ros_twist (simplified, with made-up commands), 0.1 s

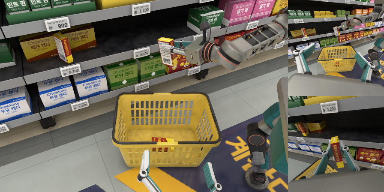R 603 -334 483, 86 -44 -26, -43 -90 10, 27. L 453 146 457, 32 -94 -7, -92 -29 -28, 144. Camera 426 453 929, 25 -70 -67, -94 -34 0

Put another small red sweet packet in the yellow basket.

right_twist: {linear: {x: -0.064, y: 0.109, z: -0.077}, angular: {x: 0.08, y: 0.50, z: 0.45}}
right_gripper: {position: 0.023}
left_twist: {linear: {x: 0.000, y: 0.000, z: 0.000}, angular: {x: 0.00, y: 0.00, z: 0.00}}
left_gripper: {position: 0.144}
